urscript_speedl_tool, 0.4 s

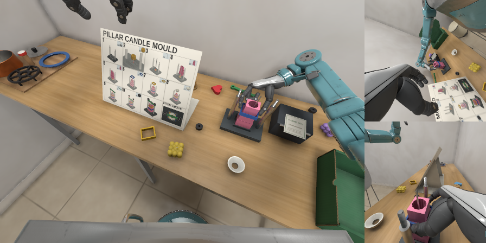R 253 416 357, -32 73 -60, -88 -1 47, 37, tips 18 11 124, 17 82 125, 6 45 63. L -141 101 310, 4 89 46, -99 0 10, 54, tips 15 -12 124, 21 -81 125, 4 -82 125. Base. Head 2 54. Camera 520, 0 81 58, 100 0 0

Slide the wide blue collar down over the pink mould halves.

speedl(in_tool([-0.015, -0.001, 0.018, 0.00, 0.00, 0.00]), a=5) # right
rq_move(197) # right
set_thumb([0.000, 0.000, 0.000]) # right
set_index([0.000, 0.000, 0.000]) # right
set_middle([0.000, 0.000, 0.000]) # right
speedl(in_tool([0.000, 0.000, 0.000, 0.00, 0.00, 0.00]), a=5) # left
rq_move(113) # left
set_thumb([0.000, 0.000, 0.000]) # left
set_index([0.000, 0.000, 0.000]) # left
set_middle([0.000, 0.000, 0.000]) # left
set_base([0.000, 0.000, 0.000])
set_head([0.00, 0.00])
